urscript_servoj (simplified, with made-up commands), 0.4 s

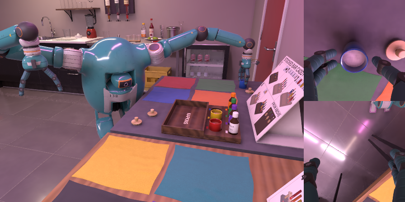R joints 127 119 -74 128 118 -103 -50, 328 -380 192, 0 0 -100, 0 100 0, 126, tips 0 -75 146, 12 74 147, -12 74 147. L joints 89 119 -104 54 -48 74 -78, 250 793 49, 0 0 -100, 91 -42 0, 65, tips 0 42 145, 12 -40 146, -12 -41 147. Torso joints 376. Base. Camera 1298 -259 485, -86 33 -38, 37 93 -2
right: servoj([2.2115, 2.0824, -1.2879, 2.2320, 2.0595, -1.7902, -0.8708])
right: rq_move(0)
right: set_thumb([0.000, -0.075, 0.146])
right: set_index([0.012, 0.074, 0.147])
right: set_middle([-0.012, 0.074, 0.147])
left: servoj([1.5460, 2.0832, -1.8119, 0.9434, -0.8385, 1.2864, -1.3655])
left: rq_move(123)
left: set_thumb([0.000, 0.042, 0.145])
left: set_index([0.012, -0.040, 0.146])
left: set_middle([-0.012, -0.041, 0.147])
set_torso([0.376])
set_base([0.000, 0.000, 0.0000])

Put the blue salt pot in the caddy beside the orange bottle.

left: servoj([1.5434, 2.0804, -1.8188, 0.9437, -0.8312, 1.2791, -1.3686])
left: rq_move(140)
left: set_thumb([0.000, 0.037, 0.145])
left: set_index([0.012, -0.036, 0.146])
left: set_middle([-0.012, -0.036, 0.147])
